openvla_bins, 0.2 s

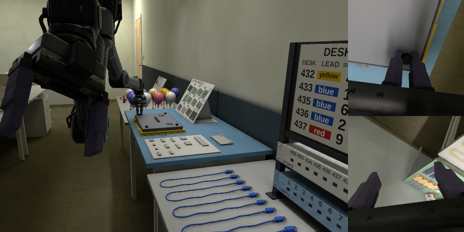R -141 23 308, 7 88 -46, 61 33 72, 94. L -246 -18 1811, -1 97 25, -96 6 -27, 17. Base. Camera 490, 1 -97 -25

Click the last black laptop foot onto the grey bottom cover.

128 128 128 128 128 128 255 128 132 129 128 128 128 19 128 128 128
